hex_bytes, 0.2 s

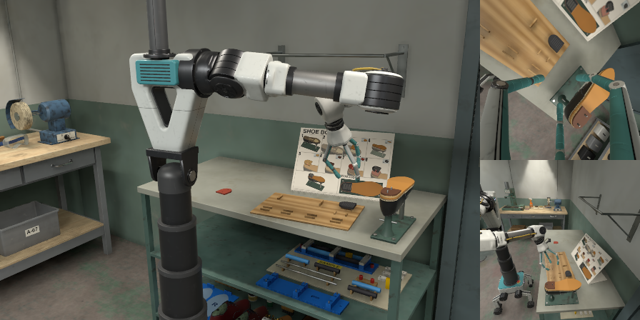R 383 494 1519, 35 90 25, 91 -26 -34, 77, tips 0 -44 200, 39 22 199, -39 22 200. Base. Camera 1501, -1 27 96, 100 3 0

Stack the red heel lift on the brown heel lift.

8B46337E17ED9399298FE800800800800800800800800800800800800
